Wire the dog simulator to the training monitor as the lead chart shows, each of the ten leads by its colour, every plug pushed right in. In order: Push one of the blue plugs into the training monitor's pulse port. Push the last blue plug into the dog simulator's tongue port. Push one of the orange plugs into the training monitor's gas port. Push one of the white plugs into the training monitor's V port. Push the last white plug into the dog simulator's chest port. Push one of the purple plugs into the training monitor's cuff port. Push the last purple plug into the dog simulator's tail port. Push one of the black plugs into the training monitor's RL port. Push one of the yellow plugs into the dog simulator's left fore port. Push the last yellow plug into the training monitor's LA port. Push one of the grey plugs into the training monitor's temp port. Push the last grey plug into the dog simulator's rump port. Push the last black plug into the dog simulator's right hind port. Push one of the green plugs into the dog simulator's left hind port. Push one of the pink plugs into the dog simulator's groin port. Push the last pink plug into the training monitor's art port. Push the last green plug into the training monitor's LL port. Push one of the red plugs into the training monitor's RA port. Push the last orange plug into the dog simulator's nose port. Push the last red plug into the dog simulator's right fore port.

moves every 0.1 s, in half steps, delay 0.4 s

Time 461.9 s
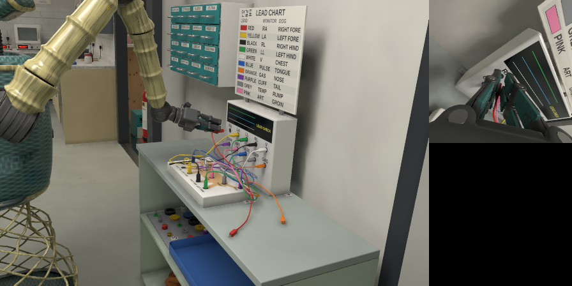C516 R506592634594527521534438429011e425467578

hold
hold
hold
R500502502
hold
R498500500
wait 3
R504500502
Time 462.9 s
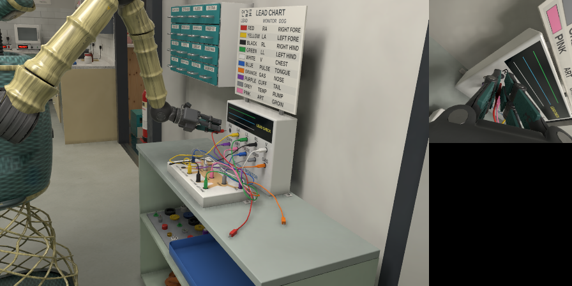C516 R506592635594527521534438429011e425467578

R508500502
R510500504500498502500
R510500504
R508498502
R506498502
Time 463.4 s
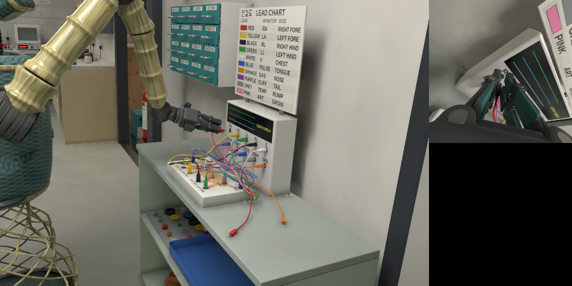C516 R507592635594527521534438429011e425468578

R504500502
R504500502
R504500504
R504500504
R504500502
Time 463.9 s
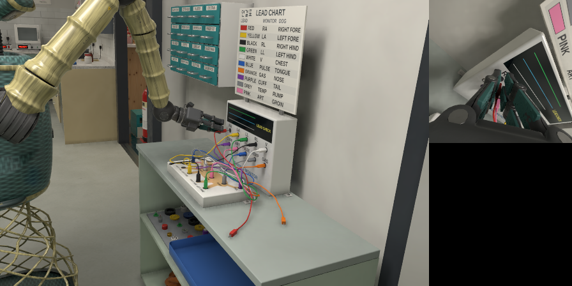C516 R509592635593528522535439429011e426468577

R504500502
R506500504
R506500504
R506500504
hold
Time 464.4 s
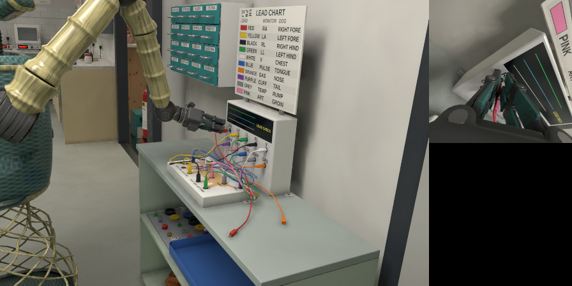C516 R510592636593528522535439429011e426468578

hold
R502500504500500500500
R506500506e508504496
R510500508
R514502508
R512502508
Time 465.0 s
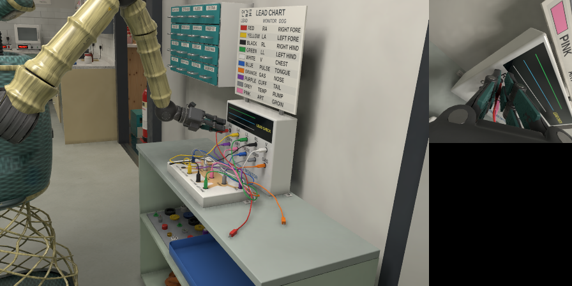C516 R510592636593528522535439429011e426468578

R514502508
R516502510
R516502510
hold
hold
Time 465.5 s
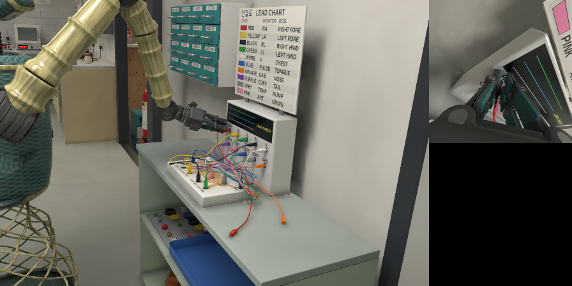C516 R512592637594529521534438429011e427469578

R504500504500498500500
R500500500500500500516
hold
hold
hold
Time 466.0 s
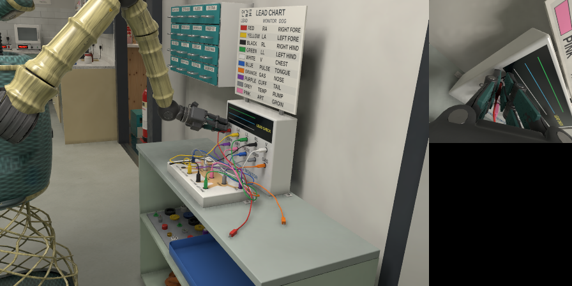C516 R513592637594529520534438429011e427469579

R498498500
R492498498
R488500494
R490500496
hold
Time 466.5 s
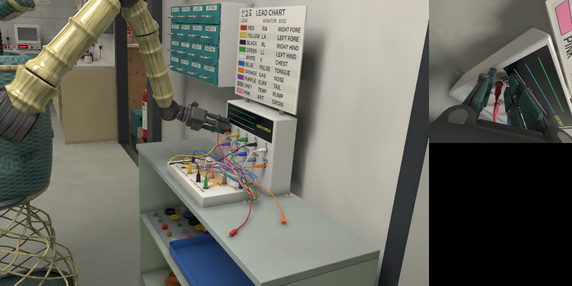C516 R513592637594529520534438429027e427469579

hold
hold
R484488494
R464476485
R450462467e465462465
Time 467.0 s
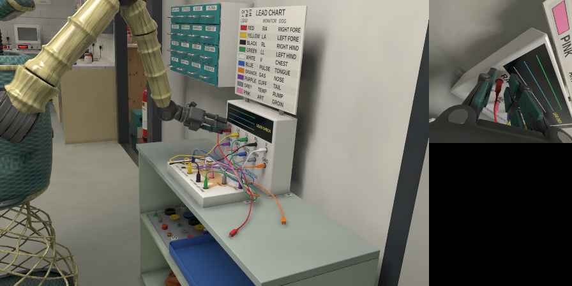C516 R511592637594529520534438429027e426469579

R449460445e465456447
R469470420504506502500e477462438
R494482402508516504500e493474432
R516496398516528508500e509488438
R532504400522540510500e519498448
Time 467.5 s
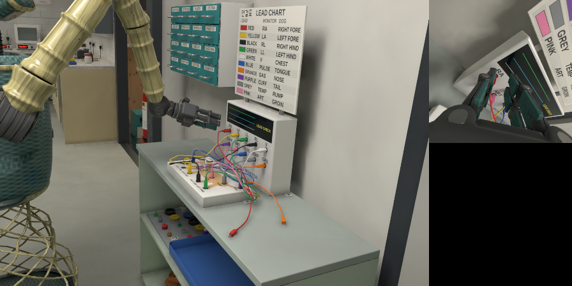C516 R503586631594529521534438429027e421463575

R538508403524544510500e523504452
R538512403524544510500e523506452
R540512403524546512500e523508448
R542514403524546512500e523508444
R540514403524544512500e523510442
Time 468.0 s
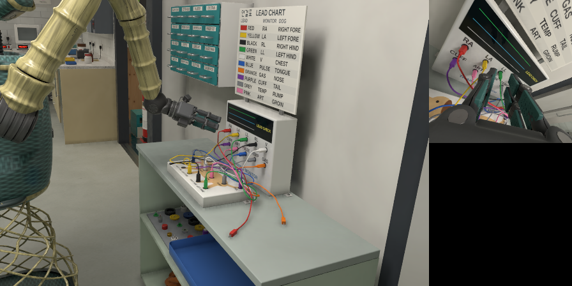C516 R505583605594533502520451415027e420457558

R538516403524546512500e523512438
R535516405524544512500e523514436
R538518401524544512500e525518432
R540520403524544510500e527522432
R541524405524544510500e529528432
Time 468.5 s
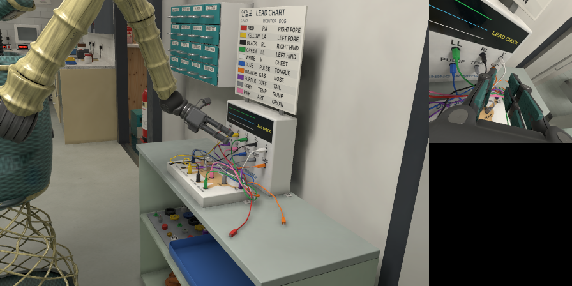C516 R515587578584547474486472405027e427459542

R547528409524544512500e531534432
R551532413524544512500e535540435
R555534417524544510500e541548437
R559538421524544510510e543554439
R563542427526542510500e547564443
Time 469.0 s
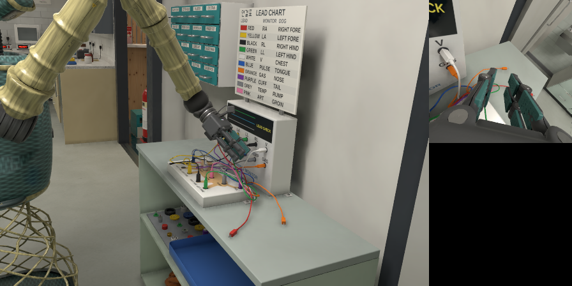C516 R528594549560566454445491417027e436467519

R565544433524542510516e549570447
R567546435524542510500e551576453
R567550441524540510500e551582463
R561554457518532508500e546576479
R550554475512520504500e542564495
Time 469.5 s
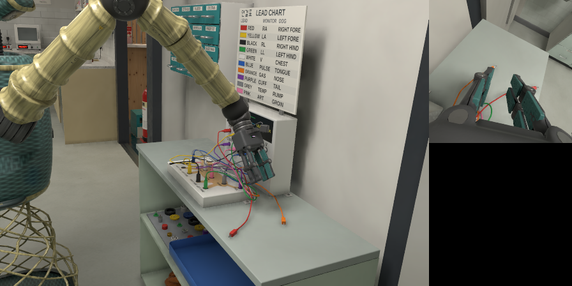C516 R543604529534581452418500442040e445479505

R532544497506510500500e530544506
R514532510502502498503
R502518512
R498510506
R498506502
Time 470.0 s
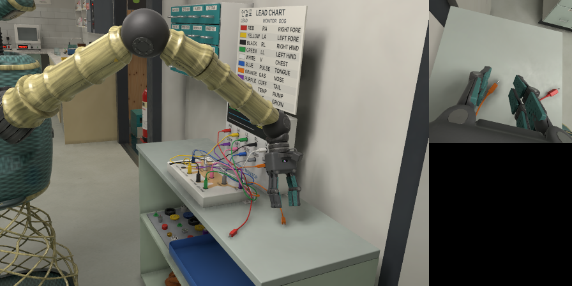C516 R560619516512591460405499470047e459501498

hold
hold
hold
hold
hold
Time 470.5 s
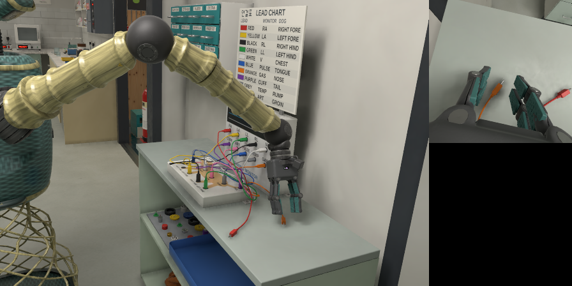C516 R560624518513591460405500470050e462504500

R500500500498502500477
R498504500498508500500
R498508500498512500500
R498508500496516500500
R498508500494516500500
R498510500496512500500
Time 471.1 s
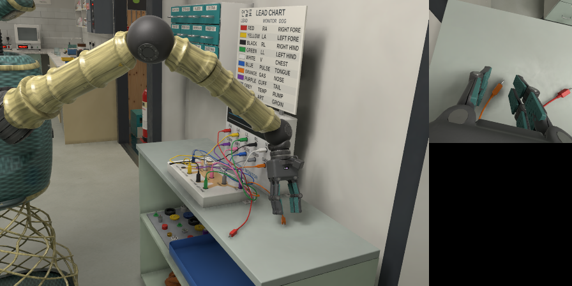C516 R560624518513590459404500471038e462504500

R498510500
R498510500500502500500
R498510502
R500510502
R500508500
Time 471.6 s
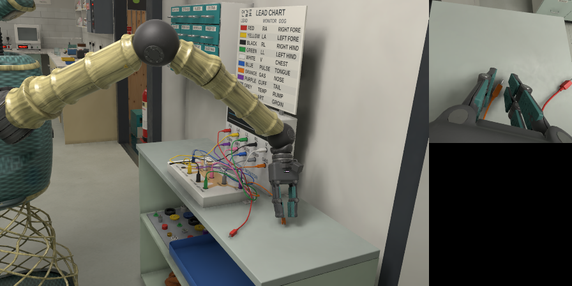C516 R560627518507589455401499483027e465507505

R500506500
hold
R498500502
R498498502500500498472
hold
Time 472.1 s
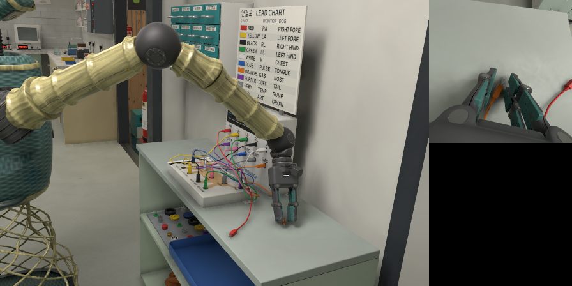C516 R560630517507589455401499484027e466508506

hold
hold
hold
hold
hold
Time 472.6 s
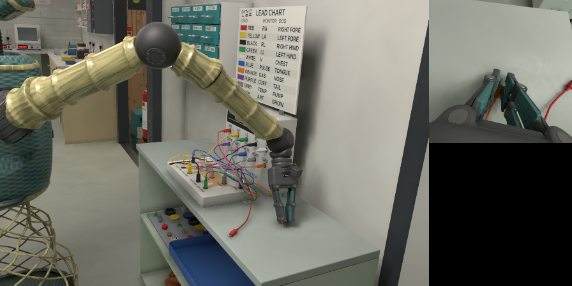C516 R560630518508589455401500484011e466508506

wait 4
R492490492
R484482480500502500500
R475482464500508500500
R465488449500514500500
R457496441500518500500e479486456
R457498439500520500500e479490456
R459498439500520502500e481490462
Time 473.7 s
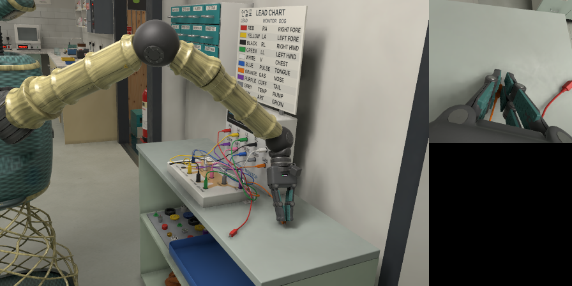C516 R558628514507589455401500485011e463505503

R463500447500518502500e483492466
R471502460498514500500e486496474
R477508468498510500500e494502484
R482512478500508502500
R486512484500508502500
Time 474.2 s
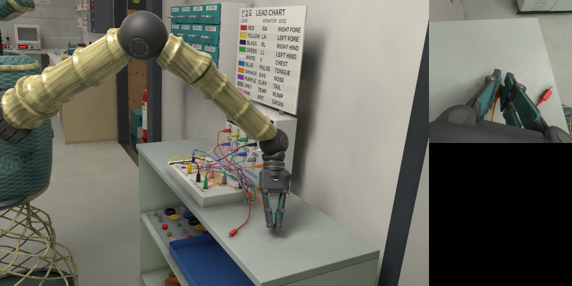C516 R547627498499589455400500502011e457501491

R492506490
R498500496498502498513
hold
R498498502500500500500
hold
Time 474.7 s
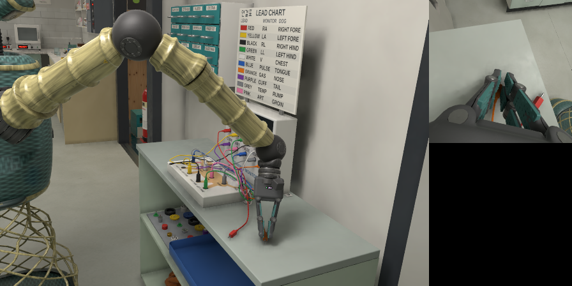C516 R542630492495589455401499511011e456502488

R500496500500500500505
R500484500
R500472502498500500504
R498474506490502502500
R500482510480504504503
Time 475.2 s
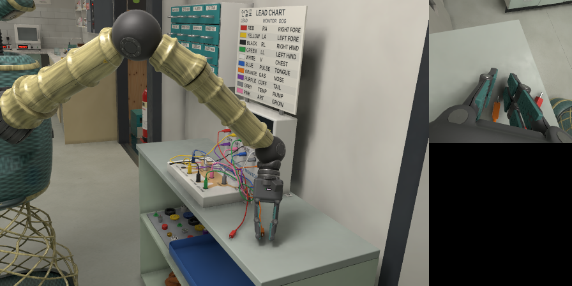C516 R541630491495589455401500511027e456502488

R502488512472506506500
R500492512468506507503e531508583
R500494512468506505500
R502494512468508505503
R500494514468508506500
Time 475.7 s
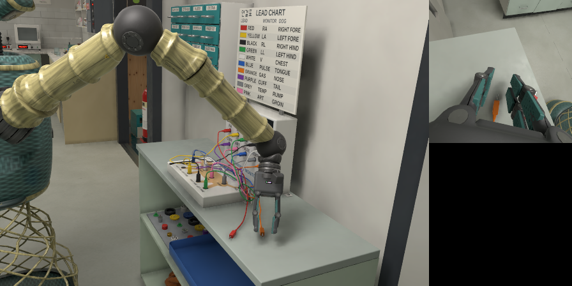C516 R542625492492584446401499514036e459499499

R500494514468506506504
R500494514468506508500
R502496514468506506500
R502498512472506506500
R502498510478504506503e517536544
